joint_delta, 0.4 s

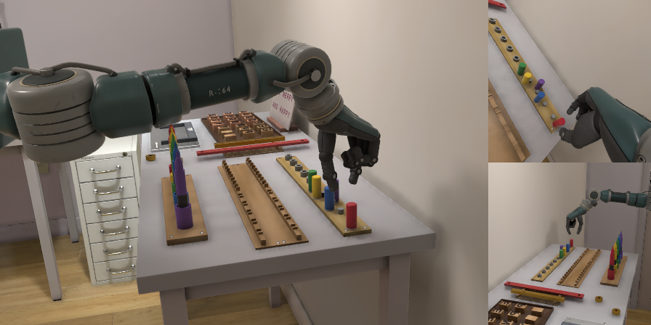R joints 83 43 -78 65 90 -59 -14, 708 -221 896, 0 0 -100, 84 54 0, 17, tips 15 25 125, 15 69 125, 6 44 74, -9 40 66, -22 39 59. Torso joints 597. Base. Camera 526 -985 1177, 3 95 -30, 100 -5 -7

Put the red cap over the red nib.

R489481504462501513474501t500500500i500500500m500500500r500500500l500500500 B500500500
